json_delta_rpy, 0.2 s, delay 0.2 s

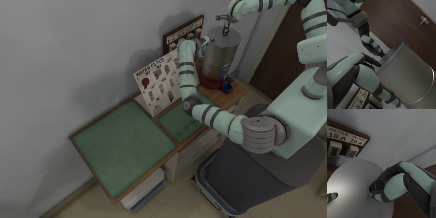R 524 -217 1189, 0 0 -100, 59 -81 0, 27, tips 15 19 105, 18 59 105, 3 58 105. L 533 -99 1137, 3 -58 -82, -3 82 -58, 58, tips 12 11 103, 13 -84 105, 6 -36 62. Base. Camera 31 680 1870, 41 -37 -83, -67 -75 0

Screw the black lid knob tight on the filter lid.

{"right": {"position": {"x": -0.6, "y": -0.5, "z": -0.1}, "rotation": {"roll": 0.1, "pitch": 0.0, "yaw": 19.5}, "grip": 0.47, "thumb": {"thumb_x": 0.0, "thumb_y": -3.7, "thumb_z": 0.0}, "index": {"index_x": 0.0, "index_y": 4.7, "index_z": 0.1}, "middle": {"middle_x": 0.0, "middle_y": 3.6, "middle_z": 0.1}}, "left": {"position": {"x": -0.2, "y": -0.4, "z": 0.0}, "grip": 0.53}}
